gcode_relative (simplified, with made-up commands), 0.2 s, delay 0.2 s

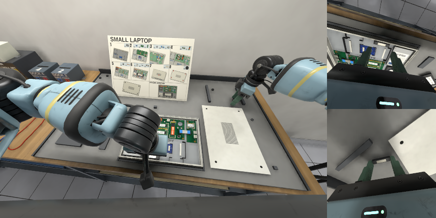R 628 -386 36, 7 13 -99, -86 51 1, 49. L 345 40 75, 15 -2 -99, 11 99 -1, 55. Base. Head -1 50. Camera 203 -1 473, 64 -1 -77, -2 -100 0

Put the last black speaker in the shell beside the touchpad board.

T1 G91 G1 X-18.0 Y18.8 Z13.2 A-0.5 B0.4 C-3.9 S44.5
T2 G91 G1 X12.9 Y20.8 Z1.3 A-2.0 B1.3 C16.0 S70.1
